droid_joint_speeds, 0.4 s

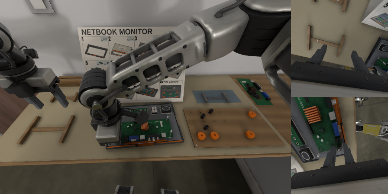R joints 106 -9 -108 103 -78 67 8, 273 105 896, 0 0 -100, -99 -15 0, 22. L joints 127 79 -122 124 -82 89 52, 338 326 964, 0 0 -100, 15 -99 0, 70. Torso joints 382. Base. Head 4 47. Camera 119 5 1255, 68 4 -73, 7 -100 0

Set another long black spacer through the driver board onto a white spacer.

[0.11, 0.20, 0.10, 0.16, 0.09, 0.08, 0.03, 0.84, 0.00, 0.00, 0.00, 0.00, 0.00, 0.00, 0.00, 0.36, 0.000, 0.000, 0.000, 0.000, 0.00, 0.00]
